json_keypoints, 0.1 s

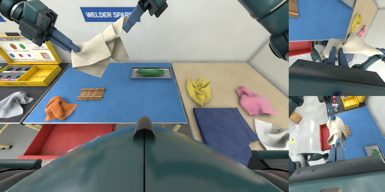R 447 51 1242, 1 72 -70, 100 -1 0, 2. L 446 249 1172, 0 -65 -76, -1 -76 65, 10. Base. Head 0 52. Camera 105 0 1337, 62 0 -78, 0 -100 0
{"right": {"points": [446.3, -34.4, 1326.0, 436.3, 51.5, 1242.1, 458.3, 51.3, 1242.2]}, "left": {"points": [446.5, 326.4, 1263.8, 446.0, 237.7, 1181.7, 446.3, 260.3, 1162.6]}, "base": [0.0, 0.0, 0.000], "head": [0.000, 0.899]}

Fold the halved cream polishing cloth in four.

{"right": {"points": [446.5, -34.7, 1325.8, 436.0, 51.4, 1242.2, 458.8, 51.3, 1242.3]}, "left": {"points": [446.8, 326.2, 1264.3, 446.3, 239.1, 1180.8, 446.6, 258.7, 1164.2]}}
